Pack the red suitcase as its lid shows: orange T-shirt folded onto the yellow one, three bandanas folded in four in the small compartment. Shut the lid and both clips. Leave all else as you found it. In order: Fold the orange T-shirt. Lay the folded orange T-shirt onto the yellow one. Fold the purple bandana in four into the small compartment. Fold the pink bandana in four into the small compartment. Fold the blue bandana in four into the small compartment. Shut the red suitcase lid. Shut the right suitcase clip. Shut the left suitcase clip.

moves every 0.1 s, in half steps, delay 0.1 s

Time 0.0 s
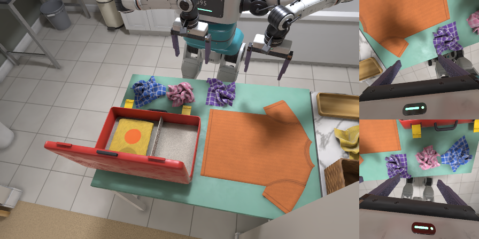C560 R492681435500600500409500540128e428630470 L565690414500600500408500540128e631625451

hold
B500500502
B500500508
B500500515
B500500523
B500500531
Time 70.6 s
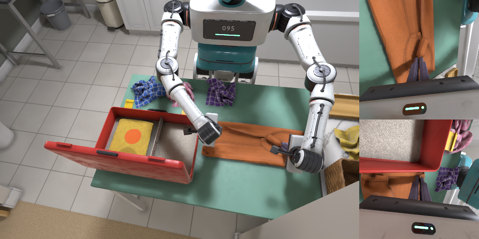C560 R510729375510582556515443581005e468663403 L583727346510583555515444582004e601660379

L498502492
hold
hold
hold
hold
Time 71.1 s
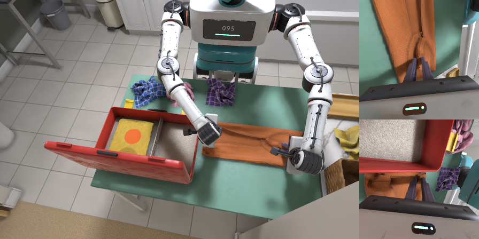C560 R510729374510583555515444581016e468663403 L583727345510584554515445582016e599660379

R500500500496500500514 L500500500498500502514
R500498502488500503500 L502498502490500503500
R500498502478502505500 L502494502482500503500
R500494502474500504500 L500492502476500505500
R500492498472500504500 L498492502472498506500e581470519
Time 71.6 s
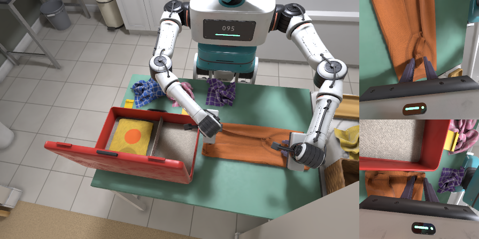C560 R510728375508589546517454587030e462660403 L583726345509588546516453587030e608657380

R500490492470500506500 L500490500470498506500e576470523
R497482490470500506500 L500486498470500508500e570472528
R497470490470500506500 L500478500470502508500
R499458490470500504500 L500472502470500506500
R500472496482500503500 L498482504482500505500
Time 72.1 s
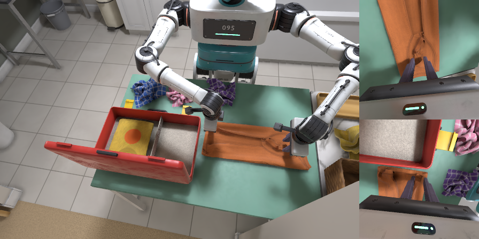C560 R510723372504598519518481597030e450651406 L583722345504598519518481596030e628649388

L498494502
hold
hold
R493488508498492500503 L488494505498492500503
R483474515496482498500 L476488505496482500500
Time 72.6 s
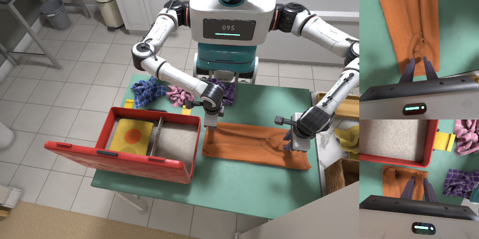C560 R510720372503599514518486597030e448648408 L583720345502599514517486597030e633648390

R477468519496476498500 L468482506494478500500
R475468524496476500500 L466484508494476498500
R475466524496474500500 L464486508494474498500
R474466526496472498500 L460486508492472500500
R472466526496470498500 L457486511492472500500
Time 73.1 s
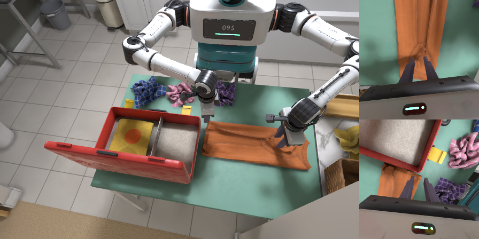C560 R503711378501600509495491599033e440643412 L574716347500600508495492600033e632646390

R470466528496470500500 L455488511492470500500e486484495
R468468528496470500500 L455490511492468500500e484480495
R468468528496468498500 L453492511492468500500
R468470530496468498500 L449494511492468500500
R466474530496468500500 L447496511492468502500
